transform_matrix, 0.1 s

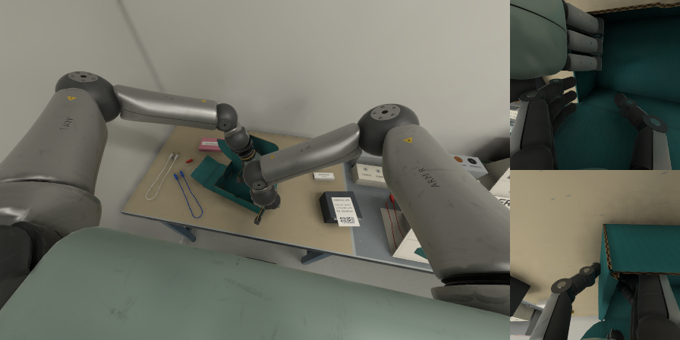R 414 7 36, 29 -11 -95, 20 98 -6, 6, tips 0 2 142, 23 29 146, 0 26 146, -23 23 145. L 480 52 103, -3 -39 -92, 35 86 -38, 57, tips 0 39 145, 23 -36 147, 0 -36 147, -23 -36 146. Base. Head 11 56. Camera 125 15 701, 55 11 -83, 19 -98 0
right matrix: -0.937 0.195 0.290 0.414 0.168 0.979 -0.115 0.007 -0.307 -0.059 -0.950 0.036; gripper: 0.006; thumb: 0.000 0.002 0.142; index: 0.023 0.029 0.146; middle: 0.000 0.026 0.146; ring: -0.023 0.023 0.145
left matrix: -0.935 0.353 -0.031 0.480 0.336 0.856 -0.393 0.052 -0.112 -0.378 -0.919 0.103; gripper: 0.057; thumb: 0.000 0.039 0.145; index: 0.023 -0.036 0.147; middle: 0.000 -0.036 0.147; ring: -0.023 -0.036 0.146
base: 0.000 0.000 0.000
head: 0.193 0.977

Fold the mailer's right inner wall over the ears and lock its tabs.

right matrix: -0.937 0.194 0.291 0.414 0.167 0.979 -0.117 0.007 -0.307 -0.061 -0.950 0.036; gripper: 0.000; thumb: 0.000 0.022 0.130; index: 0.023 0.013 0.142; middle: 0.000 0.011 0.141; ring: -0.023 0.010 0.141
left matrix: -0.933 0.358 -0.020 0.482 0.337 0.856 -0.392 0.045 -0.123 -0.373 -0.920 0.083; ring: -0.023 -0.036 0.147
